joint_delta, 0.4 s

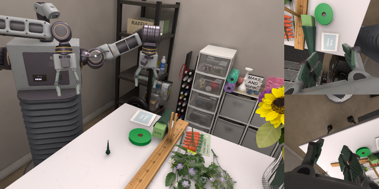R joints 128 10 -94 102 -73 83 -94, 435 128 208, 35 4 -94, -9 100 1, 56. L joints 31 115 -11 116 119 -100 4, 376 476 206, -1 -1 -100, -27 -96 1, 72. Torso joints 297. Camera 1191 196 581, -85 28 -46, 27 96 9

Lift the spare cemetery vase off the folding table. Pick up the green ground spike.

R486400421461315383553489 L528480395428430527289494
